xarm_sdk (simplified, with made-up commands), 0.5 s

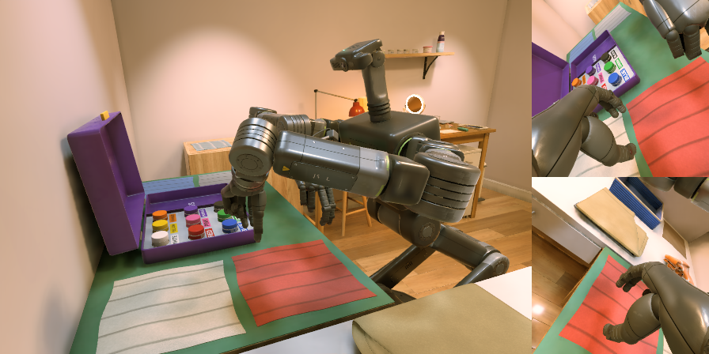R 395 194 113, 0 1 -100, 0 100 1, 62, tips 15 9 124, 24 85 125, 7 86 125, -10 41 66, -21 39 59. L 575 253 137, 0 0 -100, 0 100 0, 51, tips 15 -14 124, 24 -79 125, 6 -79 125, -10 -40 66, -21 -39 59. Base. Camera 718 829 440, -28 -91 -31, -95 31 -4
right.set_servo_cartesian([394.6, 193.9, 113.2, 179.4, -0.1, -179.8])
right.set_gripper_position(547)
right.move_thumb(14.8, 8.6, 124.4)
right.move_index(23.6, 85.2, 125.5)
right.move_middle(6.7, 85.6, 125.4)
right.move_ring(-9.9, 40.5, 66.2)
right.move_little(-21.2, 39.0, 59.5)
left.set_servo_cartesian([574.8, 253.0, 137.2, 180.0, -0.2, -179.8])
left.set_gripper_position(449)
left.move_thumb(14.9, -13.7, 124.2)
left.move_index(24.1, -79.3, 125.4)
left.move_middle(6.4, -79.4, 125.2)
left.move_ring(-9.9, -40.5, 66.2)
left.move_little(-21.5, -39.0, 59.1)
base.move(0.0, 0.0, 0.0)

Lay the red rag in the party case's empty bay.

right.set_servo_cartesian([394.6, 194.3, 112.9, 179.4, -0.1, -179.8])
right.move_thumb(14.8, 8.5, 124.4)
right.move_index(23.5, 84.9, 125.4)
right.move_middle(6.7, 85.8, 125.5)
right.move_ring(-9.9, 40.6, 66.2)
right.move_little(-21.4, 39.5, 59.1)
left.set_servo_cartesian([578.0, 217.3, 137.4, 180.1, -0.2, -179.8])
left.move_thumb(14.9, -13.5, 124.3)
left.move_little(-21.3, -39.0, 59.2)
base.move(-3.0, 32.8, 0.0)
